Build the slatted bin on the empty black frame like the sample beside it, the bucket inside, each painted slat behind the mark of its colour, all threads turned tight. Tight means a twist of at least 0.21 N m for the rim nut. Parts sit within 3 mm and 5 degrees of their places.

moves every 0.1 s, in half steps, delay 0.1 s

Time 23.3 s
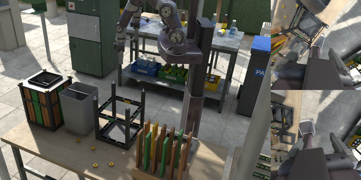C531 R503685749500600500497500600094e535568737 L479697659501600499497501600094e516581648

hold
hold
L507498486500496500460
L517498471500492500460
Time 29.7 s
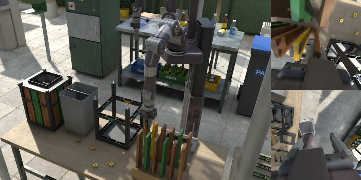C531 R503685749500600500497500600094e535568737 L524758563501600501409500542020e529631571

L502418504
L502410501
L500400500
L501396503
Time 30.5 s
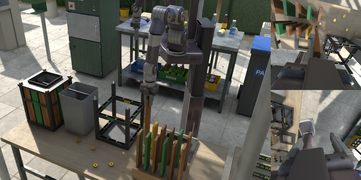C531 R503685749500600500497500600094e535568737 L524718564501600501409500542020e536594584

L486424568
Re501500498 L482444584e499448567
L480462595
L478480601
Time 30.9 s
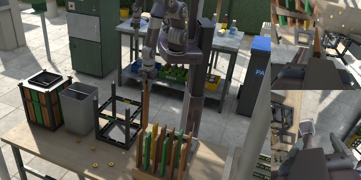C531 R503685749500600500497500600094e535568737 L521701578501600500409501542020e538579599

L472492602
L463498598502500501500
L450502592
L439502587
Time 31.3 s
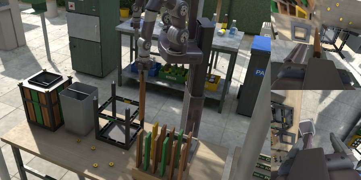C531 R503685749500600500497500600094e535568737 L515699599501600500409501542020e534576612

L433502582
L429504580
L429504580
L429502580
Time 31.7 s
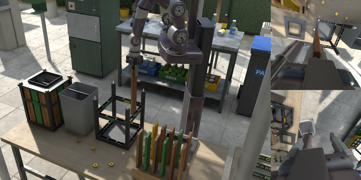C531 R503685749500600500497500600094e535568737 L501700617502600500409502542020e525578623

L432502580
L431502581
L431502581
L431504581
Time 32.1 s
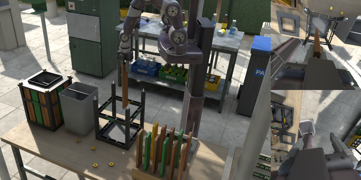C531 R503685749500600500497500600094e535568737 L485701634502600499409502542020e517582633

L432504580502500501500
L430502578
L433502578
L443502567
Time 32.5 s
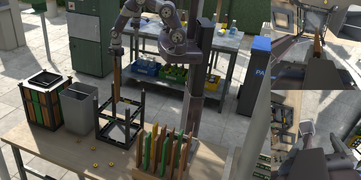C531 R503685749500600500497500600094e535568737 L470702651502600499409503542020e510589643

L452502557
L467500538
L480498523
L493498510
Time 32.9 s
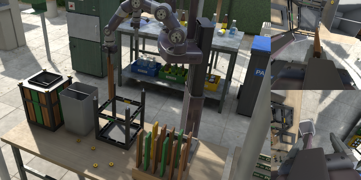C531 R503685750500600500497500600094e535568737 L459703663502600499409502542020e505595650

hold
hold
hold
hold
